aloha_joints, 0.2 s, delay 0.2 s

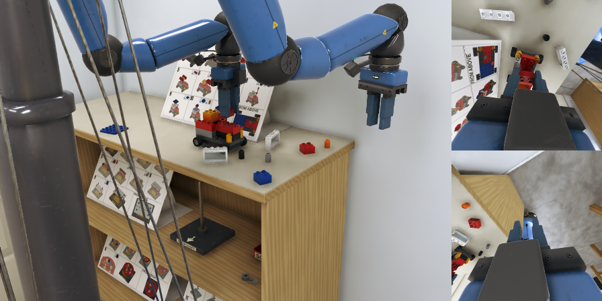R joints 15 19 85 0 -104 0, 534 -338 131, 0 0 -100, -26 -97 0, 24. L joints -25 9 96 0 -105 -61, 450 46 113, 0 0 -100, -100 -8 0, 30. Torso joints 781. Base. Camera -445 -738 458, 69 62 -36, 66 -75 -3
[-0.430, 0.151, 1.677, 0.000, -1.832, -1.058, 0.32, 0.262, 0.331, 1.485, 0.000, -1.817, -0.001, 0.26, 0.781, 0.000, 0.000, 0.000]

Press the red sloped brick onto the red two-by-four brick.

[-0.437, 0.153, 1.638, -0.003, -1.788, -1.128, 0.00, 0.263, 0.331, 1.485, 0.000, -1.817, -0.002, 0.26, 0.781, 0.000, 0.000, 0.000]
